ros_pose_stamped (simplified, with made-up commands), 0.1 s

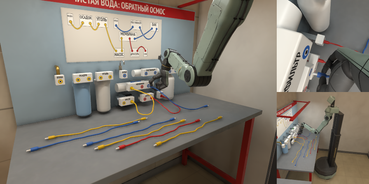R 625 -296 146, 59 54 -60, -23 -61 -76, 2, tips 22 40 129, 25 68 131, 8 54 75, -14 52 67. Base. Camera -41 609 396, 64 -73 -24, -76 -65 -1
pose: {position: {x: 0.6252, y: -0.2960, z: 0.1463}, orientation: {x: -0.864, y: 0.235, z: -0.240, w: 0.376}}
gripper: {position: 0.0017}
thumb: {thumb_x: 0.0215, thumb_y: 0.0403, thumb_z: 0.1286}
index: {index_x: 0.0247, index_y: 0.0680, index_z: 0.1311}
middle: {middle_x: 0.0082, middle_y: 0.0541, middle_z: 0.0749}
ring: {ring_x: -0.0142, ring_y: 0.0517, ring_z: 0.0667}
base: {forward: 0.0000, left: 0.0000, turn_left: 0.000}

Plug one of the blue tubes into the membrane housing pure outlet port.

pose: {position: {x: 0.6305, y: -0.2973, z: 0.1467}, orientation: {x: -0.864, y: 0.235, z: -0.240, w: 0.375}}
gripper: {position: 0.0000}
thumb: {thumb_x: 0.0229, thumb_y: 0.0472, thumb_z: 0.1257}
index: {index_x: 0.0258, index_y: 0.0611, index_z: 0.1278}
middle: {middle_x: 0.0082, middle_y: 0.0542, middle_z: 0.0753}
ring: {ring_x: -0.0143, ring_y: 0.0518, ring_z: 0.0671}
